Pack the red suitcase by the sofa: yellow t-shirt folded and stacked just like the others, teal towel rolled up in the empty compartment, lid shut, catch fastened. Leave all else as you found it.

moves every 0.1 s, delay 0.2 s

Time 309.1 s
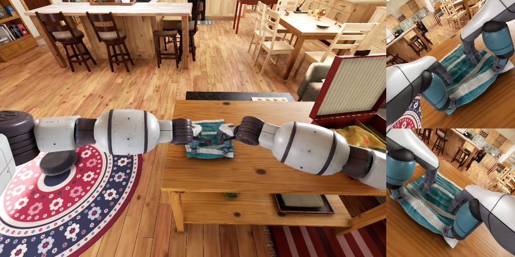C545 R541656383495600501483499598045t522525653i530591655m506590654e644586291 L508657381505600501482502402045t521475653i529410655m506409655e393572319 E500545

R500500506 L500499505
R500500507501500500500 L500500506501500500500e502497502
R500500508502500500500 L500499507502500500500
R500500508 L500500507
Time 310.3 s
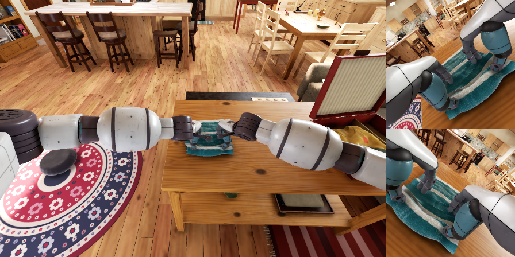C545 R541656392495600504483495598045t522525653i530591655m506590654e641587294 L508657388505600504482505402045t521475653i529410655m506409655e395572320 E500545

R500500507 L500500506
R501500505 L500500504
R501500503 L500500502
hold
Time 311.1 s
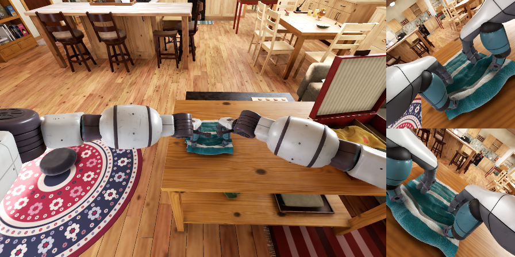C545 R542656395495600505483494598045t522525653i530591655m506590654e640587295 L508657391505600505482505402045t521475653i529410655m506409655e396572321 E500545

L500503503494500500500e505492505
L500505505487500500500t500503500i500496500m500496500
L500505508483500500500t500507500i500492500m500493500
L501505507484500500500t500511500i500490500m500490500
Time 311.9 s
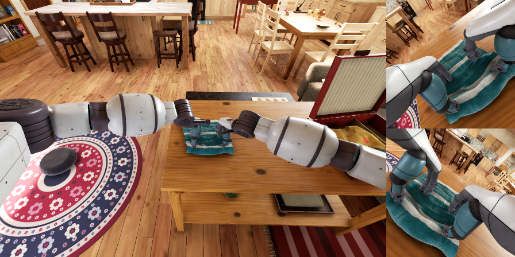C545 R541656395495600505483494598045t522525653i530591655m506590654e639587295 L508659393505598480482482403070t521488653i529397655m506398655e402568325 E500545

L499501503502500500500
L500501504m500496500
L500501503501500500500m500497500
L500500503501500500500
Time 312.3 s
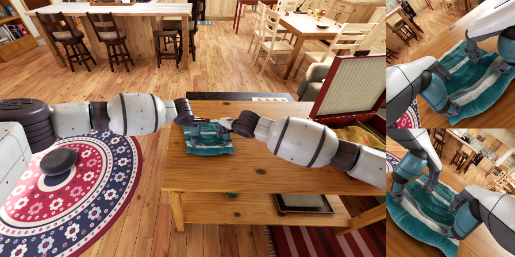C545 R541656395495600505483494598045t522525653i530591655m506590654e640587295 L508659395505598482482483403077t521491653i529394655m506393654e402568325 E500545

hold
Lt500499500i500499500
Lt500496500i500501500m500502500
Lt500492500i500504500m500503500
Lt500491500i500505500m500504500
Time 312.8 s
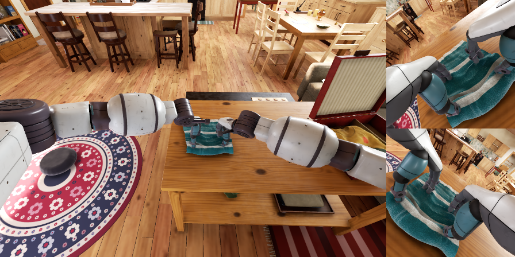C545 R541656395495600505483494598045t522525653i530591655m506590654e640587295 L508659396505598483482484403077t521490653i530394655m506392654e402568325 E500545

Lm500504500
Li500503499m500504500
hold
R500499501t500497500i500503500m500504500 L500499500t501491499i500507499m500506500
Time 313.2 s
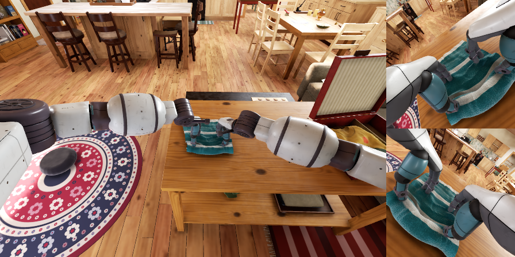C545 R541656395495600505483494598045t522525653i530591655m506590654e640587295 L508659396505598483482484403064t521482653i529399655m506397654e402568325 E500545

R500496501t500493500i500507500m500507500 L500497501t501483497i500512499m500508499
R500493501m500507500 L500494501t501483497i500512499m500508499e500493502
R500490501e503492502 L500491501t499508501i500496501m500500501
R500489500500499501500 L501488499502500500500m500497501
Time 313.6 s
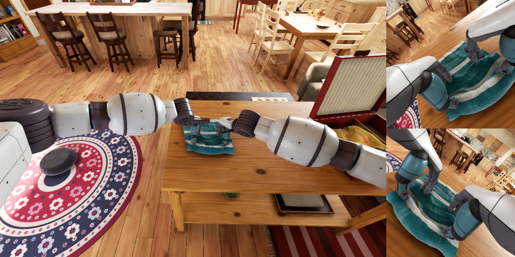C545 R541655395495600505483494598056t521520653i530596655m506596655e640587296 L508658396505598483482484403040t522468651i529410653m506405653e402567325 E500545

R500490498499499501500 L501488497504501499500
L501492497
R499498499
hold
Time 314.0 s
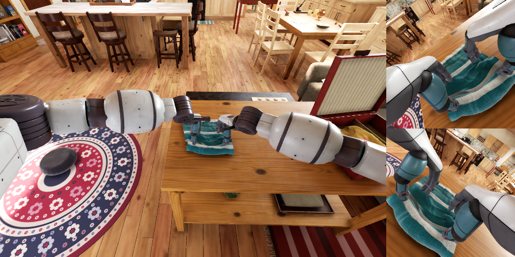C545 R541651395494600504482495598059t521518653i530598655m506598655e641584296 L508654395506599487481488403059t521482654i529402655m506402655e400565325 E500545

hold
hold
R500499498t500504500i500498500m500498500 L501499498501500500500t500497500i500502500m500501500
R499498497t500507500i500495500m500495500 L501497496502500500500t500494500i500505500m500505500
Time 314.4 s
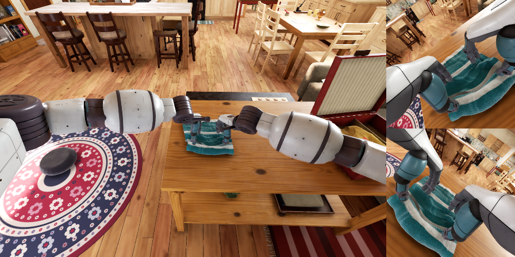C545 R541651395494600504482495598059t521518653i530598655m506598655e641584296 L508654395506599486481488403060t521482654i529402655m506402655e400565325 E500545

R498498494499499501500i500494500m500495500 L502496493503501499500t500494500i500505500
R497498493i500495500m500495500 L502495491504501499500t500495500i500506500m500505500
R498498490499498501500t500502500m500499500 L503495488505501499500i500503500m500501500
R497498489499498501500t500508499i500494499m500497499 L503495486506502499500t501490498i500507499m500503499
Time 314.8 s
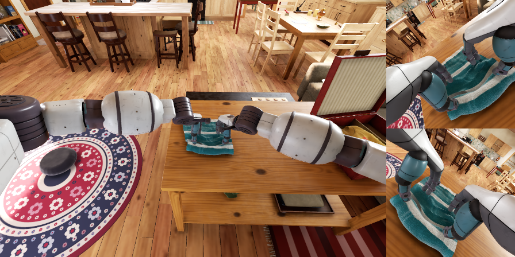C545 R541651393494600503481496598048t521524653i530593655m506593655e641584296 L509653394506599489480491402050t521477654i529406655m506406654e399565324 E500545

R498498488499498501500t500499500i500499500m500499500 L503497486506502498500t500499500i500502500m500501500
R498499487499498502500t500499500i500501500 L502498486507502498500t500501500i501500500m500501500e490504493
R499500486500499501500 L501499486506501499500
R500502486501499501500 L500500487504500500500i500498500
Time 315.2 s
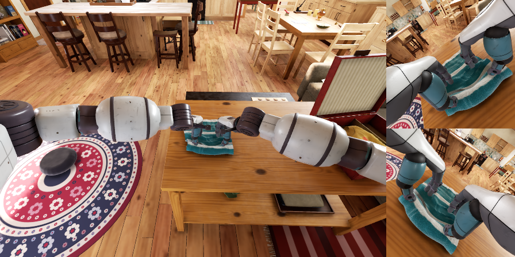C545 R539650388492600502478496598043t521527653i530589655m506591654e643584293 L510651388508600499478501403043t521473653i530411655m506409654e394567321 E500545

R499503486502500500500 L500503488503500500500
R500504487502500500500 L500504489
R499505488502500500500 L500505491502500500500
R501505490 L500505493
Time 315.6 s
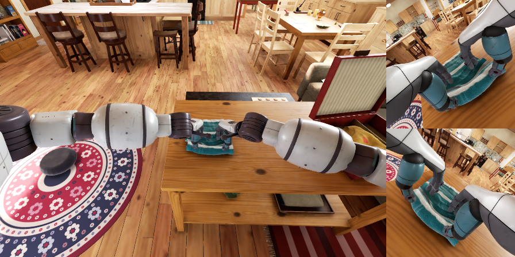C545 R539650383491600504478494597045t521526653i530591655m506591654e645584291 L510651384509600504477506403045t521475653i530409655m506409654e392569320 E500545

R500504493501500500500 L500505494501500500500
R500503496 L500503497
R500502498 L500502498
hold
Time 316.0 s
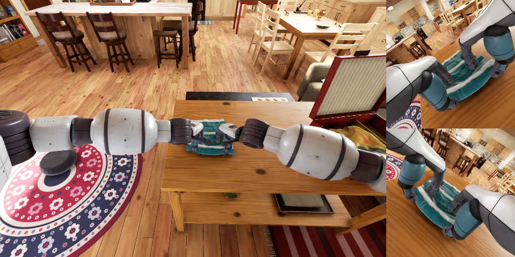C545 R539653380491599506478492597045t521526653i530591655m506591654e647586288 L510653381509599506477507403046t521475653i530409655m506409654e391572318 E500545

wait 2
R500501500t500498500i500501500m500501500 L500501500t500502500i500499500m500499500
R500503501501500500500t500496500i500503500m500503500 L500503499501500500500t500503500i500497500m500498500
R500505501 L500505498
R500506501502500500500t500498500e500501500 L500506498502500500500e500502499
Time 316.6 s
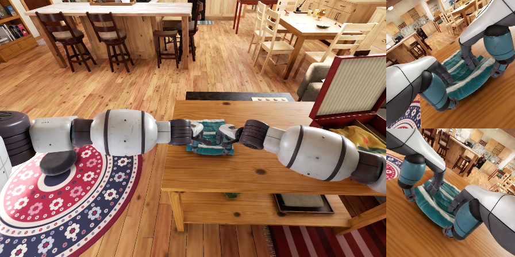C545 R539653379491599506478492597046t521525653i530591655m506592654e647586287 L510654381509599506477507403047t521475653i530409655m506408654e391572318 E500545

R500507501 L500507499m500499500
R500508501 L500508499
R500509500 L500509499
R500508500 L500509500
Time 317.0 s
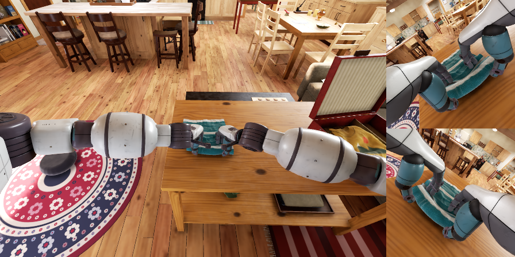C545 R539655380491599508478490597051t521522653i530594655m506594654e647587287 L510656380509599508477510403051t521477653i530406655m506406654e392574318 E500545

R500508500 L500508500
R500507500 L500506500
R500505500 L500505500
R500504500
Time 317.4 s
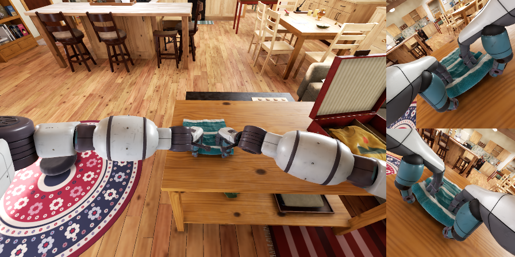C545 R539659380491599508478490597051t521522653i530594655m506594654e646589287 L510660380509599508477509403051t521477653i530406655m506406654e392576317 E500545

Rm500499500 L500502500
hold
hold
hold
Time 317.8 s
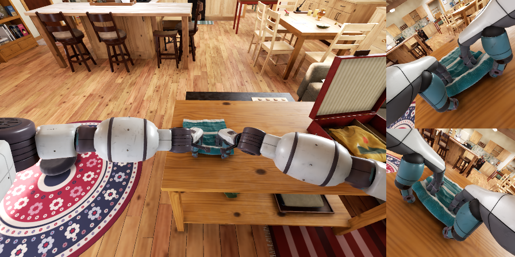C545 R539660380491599508478490597051t521522653i530594655m506594654e646589287 L510661380509599508477510403051t521477653i530406655m506406654e392576317 E500545

R500500499501500500500t500504500i500496500m500497500 L500501499501500500500t500496500i500504500m500503500
R500500497t500507500i500492500m500493500 L500501497t500492500i500507500m500507500
R500500496501500500500t500510500i500489500m500490500 L500501496501500500500t500489500i500510500m500510500
R500499497501500500500t500511500i500489500m500489500 L500500496501500500500t500489500i500511500m500511500
R500500496502500500500t500510500i500489500m500489500 L500501496501500500500t500489500i500512500m500511500
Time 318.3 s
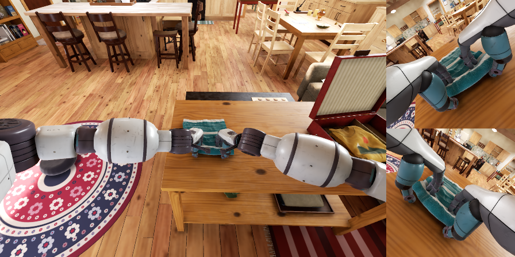C545 R539660379491599509478490597041t521527653i530589655m506589654e646590286 L510661380509599509477511403042t521472653i530411655m506411654e392577317 E500545

R500500496t500509500i500494500m500495500 L500501497501500500500t501496499i500504499m500501500
R500501496502500500500t500503500i500495500m500495500 L500501497502500500500t502482495i500513496m500506498
R500500497t500504500 L501501496t503470489i500521493m500511496
R499501496502500500500t500505498i500493498m500497499 L501501496502500500500t503469488i500522493m500512496
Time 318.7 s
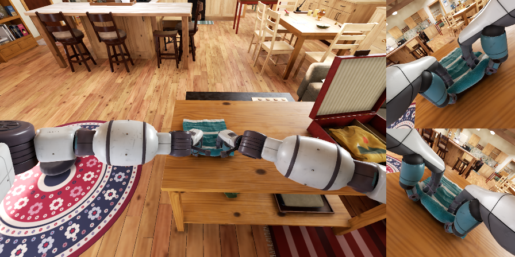C545 R539660378491599511478487597020t521538653i530578655m506578655e647590284 L510661378509599511477512403022t522462653i530421655m506419654e391578316 E500545

R499500497502500500500t502517495i499486496m500494498 L500500497502500500500t503476490e499500500
R499501496502500500500t502522493i499483494m500492497 L499501496503500500500t502479491i499516494m501507498
R500500496503500500500t501516495i499488496m500494498 L500500496503500500500t502482493i499514495m501506499
R500500496504500500500t500511497i500491497m500497499 L500501496503500500500t501485495i499513496m500505499
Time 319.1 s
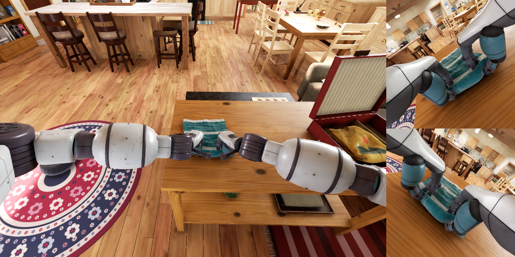C545 R539660377491599514478485596010t522543652i530572654m506574654e647591283 L511660377509599514477515404006t523452651i531427653m506426652e391578315 E500545

R500501496504500500500t500507498i500493498m500499500 L500501496503500500500t501488496i499511497m500504499
Rt500504499i500495499m500500501 Lt500491498i499509498
R500500499t499503500i500496499m500501501 Lt500494499i499507498m500502500
R500498500498500500500t499501500i500496499 L500499501498500500500t500497499i500505498m500501500
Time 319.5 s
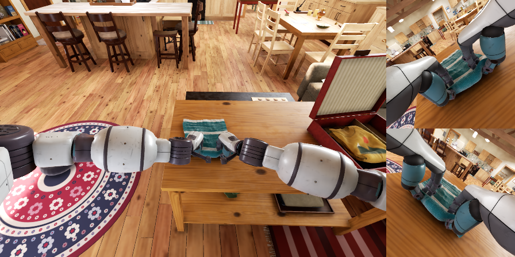C545 R539659375491598519478480596008t523544652i530572654m506572653e648592281 L511660375509598518477520405007t523453651i530426654m506426653e390580314 E500545

R500497501496500500500i500497499 L500497501496500500500t500498500i500504499
R500495503494500500500e500489510 L500495503494500500500t499499500m500501500
R501495504493500500500t499501500 L500495503493500500500t499500500i500503499
R501495504490500500500i500498500 L500495504491500500500i500502500
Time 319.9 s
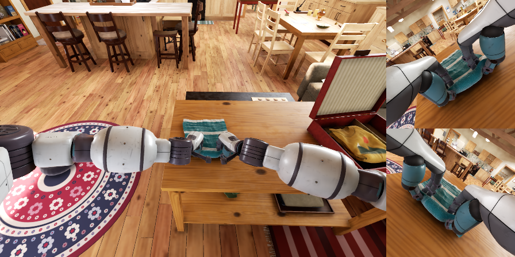C545 R539659375491598516478483596010t522542653i530573655m506573654e648591282 L511660375509598515477517404010t522456652i530426654m506426654e390578315 E500545

R500497504488500500500t499501500 L500496503488500500500t500499500e504482509
R500496505485500500500 L500496505485500500500t500499500i500501500m500500501
R500497506483500500500 L500496506484500500500
R500497507483500500500 L500498505483501500500
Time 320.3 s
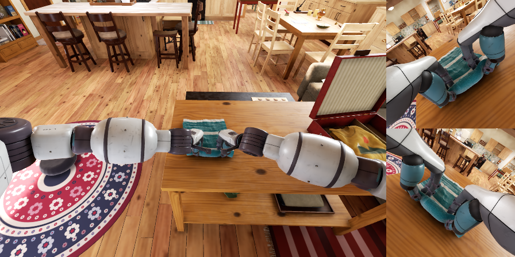C545 R539657376491600502478497598011t522541653i530572655m506573654e646586288 L510658376509600501478503403012t522458653i530426655m506426654e392572318 E500545

R500498506483500500500 L500498505483500500500
R500498506485500500500 L500497506484500500500
R500498506486500500500e489492517 L501498505486500500500e511490509
R500499506487500500500 L500499504487500500500
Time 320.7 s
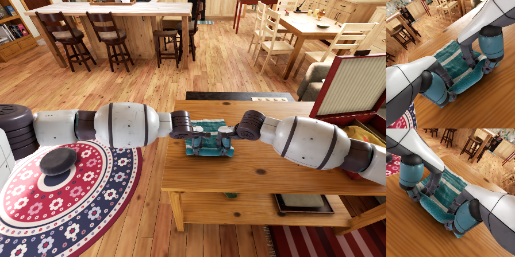C545 R539656377491597478478519596011t521541654i530572655m506573654e642583296 L511657377509597479477481404012t522459653i530426655m506426655e395567322 E500545

R500499506488500500500 L500499505488500500500
R501501507487500500500 L500500505487500500500
R500501507487500500500 L500501505487500500500
R500501508487500500500 L500502506487500501500
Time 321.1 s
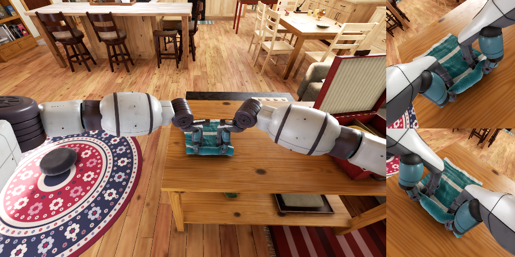C545 R539656379491593463478534591011t521541654i530572655m506573654e638581300 L510656378509593463477466409012t522459653i530426655m506426655e398565324 E500545

R500501507488500500500 L500502506488500500500
R500501505492500500500 L501500504492500500500
hold
hold
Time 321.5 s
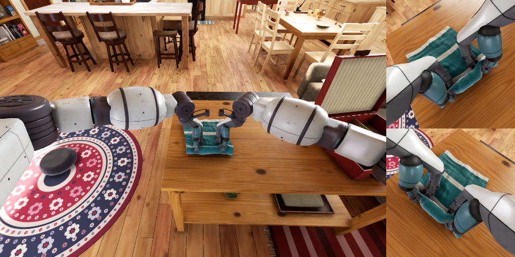C545 R539655381491584446478551583011t521541654i530572655m506573654e631581307 L511656380509584446477449417012t522459653i530426655m506426655e405567327 E500545

hold
hold
hold
R500500501507500500500t501500500i500500499m500501501 L499501501507500500500t499500500i500499500m500499500e494494498
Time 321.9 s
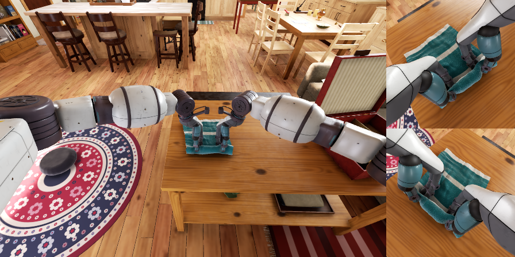C545 R539655381491583445478552583011t521541654i530572655m506573654e630581308 L511656380509583445477448418012t522459653i530426655m506426655e405567327 E500545

R500499502515500500500t500493500i500509500m500509501 L499500502515500500500t500508500i500492500m500491500
R501498502519500500500t500484500i500519500m500517500 L500498503519500500500t500517500i500482500m500484500
R501499502518500500500t500481500i500522500m500520500 L500499502518500500500t500520500i500480500m500484499
R500500505515500500500m500515500 L501500504515500500500m500486500
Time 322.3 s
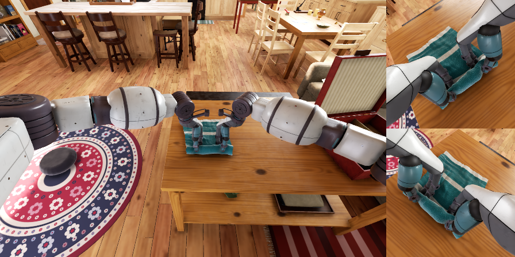C545 R539656382491588453478544587015t521539654i530574655m506575655e633581305 L510657381508588453477456413016t521460653i530424655m506424655e403565326 E500545

R500500507513500500500e509500492 L500500507513500499500m500492500
R500501507511500500500 L500501508511500499500
R501500508509500500500 L499501507509500500500e496500498
R500500508508500500500 L501499507508500500500
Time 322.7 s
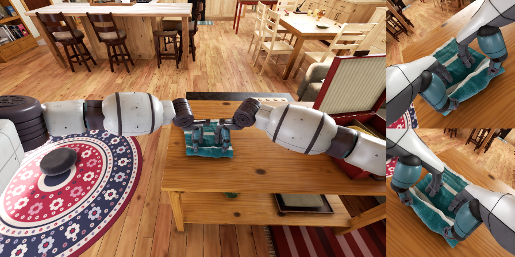C545 R539656385491596475478523595054t521521654i530596655m506596655e639582300 L510657384509596475477478405055t521479653i530404655m506405655e398566324 E500545

R500499509508500500500 L500498509507500500500
R500501510507500500500 L500501510507500500500
R500499512506500500500 L500500512507500500500
R500500512505500500500 L500500512506500500500
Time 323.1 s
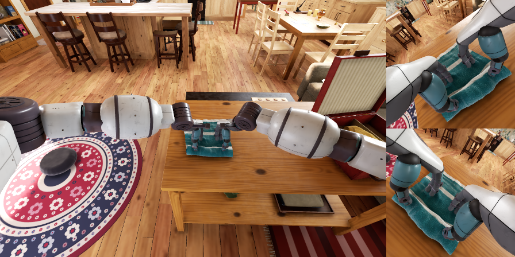C545 R539656389491599486478512597055t521520654i530596655m506596655e639583299 L510657388509599486477488403056t521480653i530404655m506404655e398567324 E500545

R500500512505500500500 L500499511505500500500
R500500512505500500500 L500499511504500500500
R501500512504500500500 L500500511504500500500
R500500511503500500500 L499500511503500500500
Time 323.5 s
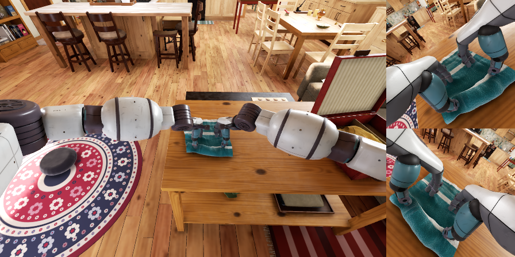C545 R539656394491599493478505597055t521520654i530596655m506596655e638584299 L511657393509599493477496403056t521480653i530404655m506404655e398568323 E500545

R500500510503500500500 L500500510503500500500e502499502
R500500509503500500500 L500500509503500500500e502498502
R501500509503500500500 L500500508503500500500
R501499510e498498503 L500499509
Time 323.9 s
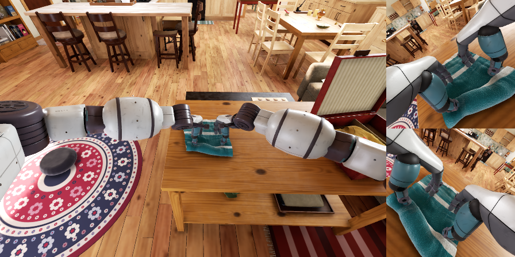C545 R539656399491600498478500598055t521520654i530596655m506596655e637585299 L511656397509600498477500403056t521480653i530404655m506404655e399568324 E500545

R500500509502500500500e497498504 L500500509502500500500
R499500506 L500501506
hold
hold
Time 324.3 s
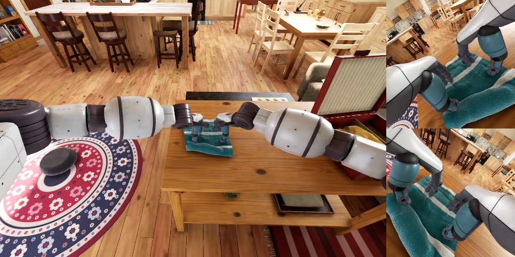C545 R540655403491600500478498597055t521520654i530596655m506596655e636585301 L511656401509600500477502403056t521480653i530404655m506404655e400568324 E500545

hold
R502497500t500501500i500499500m500499500
R503495499t500497500i500503500m500502500
R504490498t500496500i500504500m500504500
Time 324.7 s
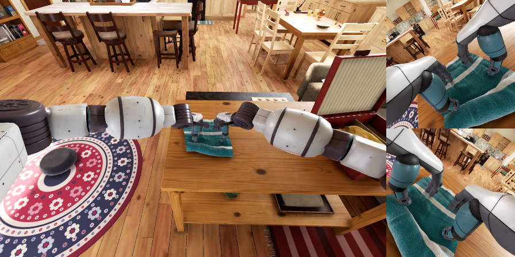C545 R539655403491600501478497597055t521520654i530596655m506596655e636585301 L511656401509600501477503403056t521480653i530404655m506404655e400568324 E500545

R504489495
R503489490
R501494485
R499496481501500500500
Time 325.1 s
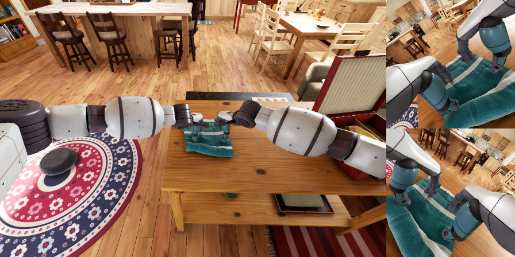C545 R541652401491600501478497597062t521517654i530599655m506600655e639583299 L511656401509600501477503403056t521480653i530404655m506404655e400568324 E500545

R500498481
R500499480
R500500481e509498491
R499500481500500500500e509497491
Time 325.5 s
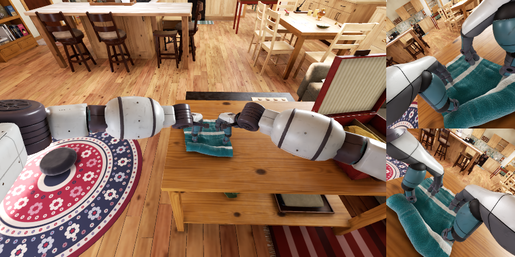C545 R541650394492600502478496597062t521517654i530600655m506600655e642583295 L511656401509600501477503403056t521480653i530404655m506404655e400568324 E500545

R500500481501500500500e509498491
R499500481
R499502480501500500500
R500504482502500500500
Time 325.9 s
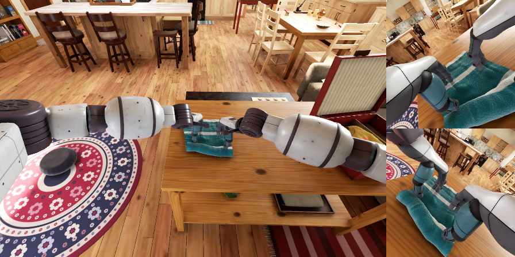C545 R541650387491600503478495597062t521517654i530600655m506600655e646583291 L511656401509600501477503403056t521480653i530404655m506404655e400568324 E500545

R500508483502500500500
R500513487502500500500
R500516492
R500516496
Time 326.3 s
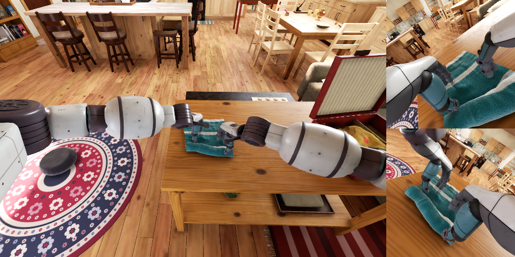C545 R541652380491599506478492597062t521517654i530600655m506600655e648585287 L511656401509600501477503403056t521480653i530404655m506404655e400568324 E500545

R500514499
R500511500
R500508500
hold
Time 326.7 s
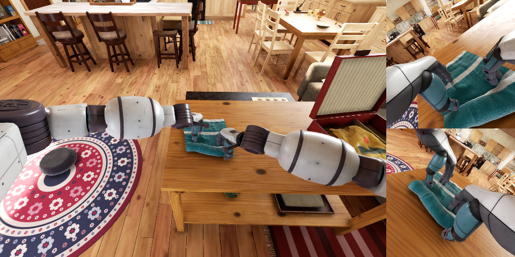C545 R541658378491599506478492597062t521517654i530600655m506600655e647588286 L511656401509600501477503403056t521480653i530404655m506404655e400568324 E500545

hold
hold
R500500499t500503500i500498500m500498500
R500500497501500500500t500507500i500495500m500494500
R500500496t500510500i500491500m500491500
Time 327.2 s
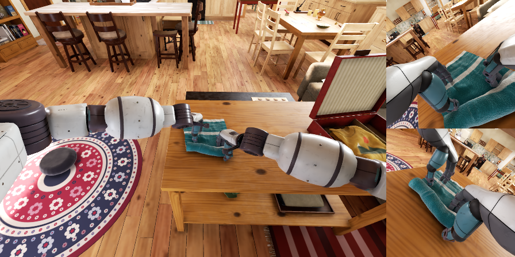C545 R541659378491599506478492597063t521517654i530600655m506600655e647588285 L511656401509600501477503403056t521480653i530404655m506404655e400568324 E500545

R499500496501500500500t500511500i500489500m500489500
R500500497501500500500t500511500i500489500m500489500
R500500497t500511500i500489500m500489500
R500500497501500500500t500511500i500489500m500489500
